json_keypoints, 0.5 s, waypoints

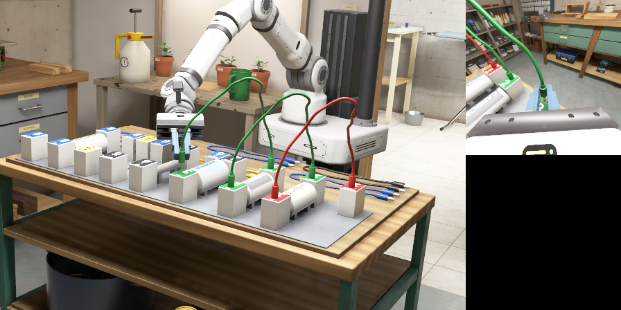R 818 200 989, 58 68 -44, 76 -65 -1, 13. Base. Camera 1876 1263 1424, -73 -63 -28, -66 75 6
{"arm": {"points": [748.2, 118.4, 1041.9, 805.8, 210.9, 989.2, 830.8, 189.4, 988.9]}, "base": [0.0, 0.0, 0.000]}

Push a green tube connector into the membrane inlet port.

{"arm": {"points": [745.7, 116.4, 1017.8, 810.1, 206.1, 969.8, 825.2, 193.0, 969.8]}, "base": [0.4, 0.0, 0.000]}
